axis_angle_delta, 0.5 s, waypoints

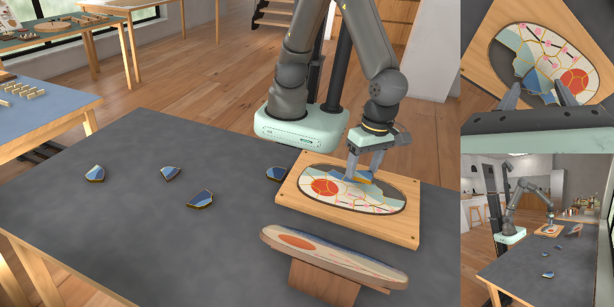R 384 314 859, 0 0 -100, 73 -68 0, 64. Base. Camera 1115 303 1339, -74 -37 -56, -46 89 1

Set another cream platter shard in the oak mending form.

position: -1.7 8.8 -2.3; rotation: 0.02 0.01 1.00 7.1; gripper: 5.4
